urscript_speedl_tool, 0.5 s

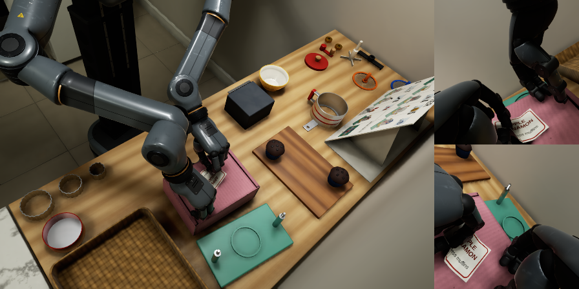R 37 724 326, -13 98 13, 85 17 -49, 28, tips 17 26 124, 26 71 125, 6 70 125, -14 68 121. L 80 723 408, 16 93 -34, -67 36 65, 0, tips 16 -39 106, 24 -50 109, 6 -45 63, -14 -43 56. Base. Camera 819, 11 82 56, 99 -13 0

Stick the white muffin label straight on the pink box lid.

speedl(in_tool([0.000, 0.000, 0.001, 0.00, 0.00, 0.00]), a=5) # right
rq_move(160) # right
set_thumb([0.000, 0.000, 0.000]) # right
set_index([-0.002, -0.005, -0.001]) # right
set_middle([0.000, 0.000, 0.000]) # right
set_ring([0.000, 0.000, 0.000]) # right
speedl(in_tool([-0.004, -0.013, 0.005, -0.02, 0.05, 0.20]), a=5) # left
rq_move(255) # left
set_thumb([0.000, 0.000, 0.000]) # left
set_index([0.000, 0.000, 0.000]) # left
set_middle([0.000, 0.000, 0.000]) # left
set_ring([0.000, 0.000, 0.000]) # left
set_base([0.000, 0.000, 0.000])
